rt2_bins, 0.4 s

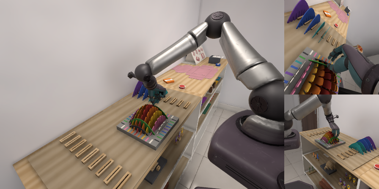R 510 54 115, 0 0 -100, 26 -97 0, 13, tips 15 33 124, 24 61 125, 6 61 125, -10 41 64, -22 40 57. Base. Camera 14 503 524, 71 -52 -48, -61 -79 -5

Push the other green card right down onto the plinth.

0 127 128 118 128 128 128 219 128 128 128 128 128 128 128 128 128 128 127 129 128 128 129 128 128 128
